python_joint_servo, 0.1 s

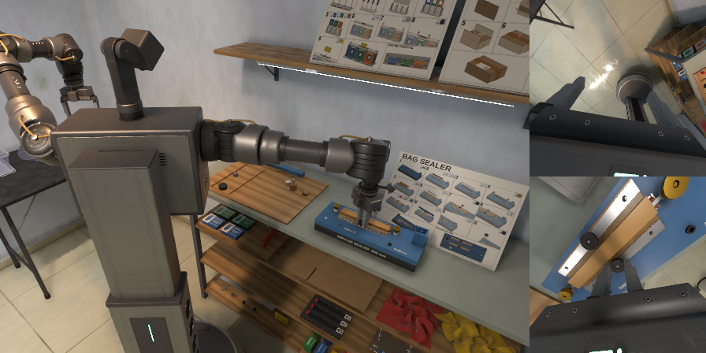R joints 87 113 -107 95 -71 0 142, 147 -718 83, 0 0 -100, -94 -33 0, 23. L joints 136 37 -135 93 -76 34 136, 534 380 358, 0 0 -100, 0 -100 0, 110. Torso joints 803. Base. Camera -819 -331 864, 86 -2 -52, -3 -100 -1
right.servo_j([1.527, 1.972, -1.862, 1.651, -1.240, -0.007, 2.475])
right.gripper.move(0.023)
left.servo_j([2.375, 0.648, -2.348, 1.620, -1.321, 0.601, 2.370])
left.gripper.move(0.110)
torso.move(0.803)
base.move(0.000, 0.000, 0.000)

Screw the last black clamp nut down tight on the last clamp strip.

right.servo_j([1.544, 1.978, -1.865, 1.652, -1.254, -0.012, 2.672])
right.gripper.move(0.012)
left.servo_j([2.376, 0.650, -2.348, 1.621, -1.321, 0.600, 2.370])
